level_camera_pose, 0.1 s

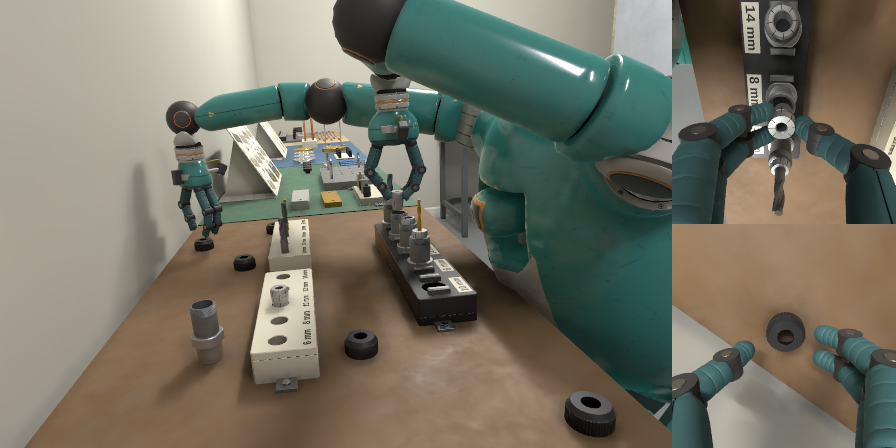R -320 262 992, -1 100 1, 76 1 -66, 50, tips 0 -34 145, 12 34 147, -12 33 147. L 98 184 846, 1 100 -1, -100 1 -5, 15, tips 0 17 145, 12 -16 146, -12 -15 146. Base. Camera 1175, -2 27 96, 100 7 0
R420566498499600501576501434050t500500500i500500500m500500500 L525546461501600499400501495015t500500500i500500500m500500500 B500500500

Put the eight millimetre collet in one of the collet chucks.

Rt500500501i500501500 L525546463501600499400501495000t500486494i500512495m500511496 B502505500
